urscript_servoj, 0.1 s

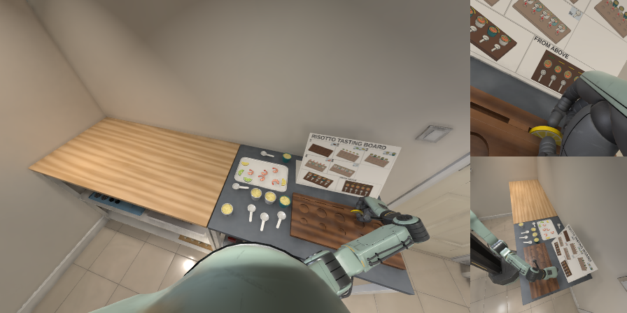R joints 54 36 65 33 -73 -45, 584 -481 24, 11 8 -99, 98 -18 9, 6, tips 22 39 128, 24 74 131, 8 53 88, -13 49 79. Torso joints 687. Base. Camera 107 20 787, 66 18 -73, 26 -96 0
servoj([0.9494, 0.6244, 1.1269, 0.5804, -1.2762, -0.7791])
rq_move(242)
set_thumb([0.022, 0.039, 0.128])
set_index([0.024, 0.074, 0.131])
set_middle([0.008, 0.053, 0.088])
set_ring([-0.013, 0.049, 0.079])
set_torso([0.687])
set_base([0.000, 0.000, 0.0000])

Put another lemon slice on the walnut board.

servoj([0.9310, 0.5916, 1.2431, 0.5641, -1.3408, -0.7252])
rq_move(222)
set_thumb([0.022, 0.032, 0.129])
set_index([0.023, 0.081, 0.130])
set_middle([0.008, 0.053, 0.089])
set_ring([-0.013, 0.049, 0.080])
set_base([0.000, 0.000, 0.0004])
